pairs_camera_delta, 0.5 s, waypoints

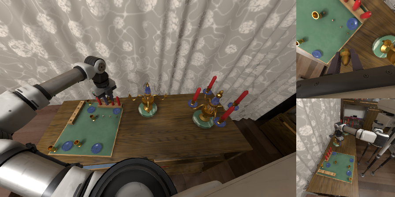R -221 14 613, 0 69 72, 63 -56 54, 25. Base. Camera 1444, 0 -69 -73

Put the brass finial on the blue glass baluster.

position x=+159 y=-110 z=-17 rotation rx=+0.2 ry=-18.9 rz=-20.1 grip=-25
